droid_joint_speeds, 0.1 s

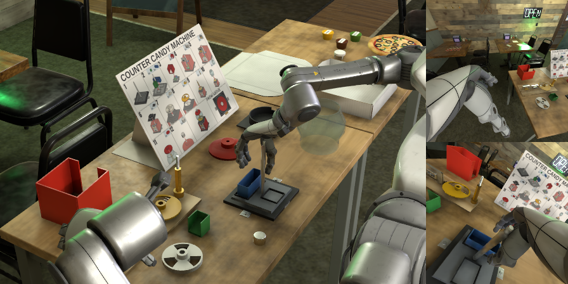R joints 43 70 -46 114 -129 64 -122, 577 -260 78, 0 9 -100, 100 0 0, 54, tips 13 14 134, 25 83 135, 7 84 135, -11 84 131. L joints -3 78 43 104 -78 85 -148, 443 448 393, 8 -54 -84, -99 -14 0, 104, tips 9 10 133, 25 -112 135, 6 -113 135, -11 -113 131. Torso joints 655. Base. Camera -109 1046 1092, 45 -71 -54, -85 -53 0

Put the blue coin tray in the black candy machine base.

[0.28, 0.19, 0.15, 0.10, 0.39, 0.21, -0.09, 0.48, 0.000, 0.000, 0.000, 0.000, 0.000, 0.000, 0.000, 0.000, 0.000, 0.000, 0.000, 0.000, 0.01, 0.01, -0.01, 0.01, 0.00, -0.01, 0.01, 0.00, 0.000, 0.000, 0.000, 0.000, 0.000, 0.000, 0.000, 0.000, 0.000, 0.000, 0.000, 0.000, 0.000, 0.000, 0.000, 0.00]
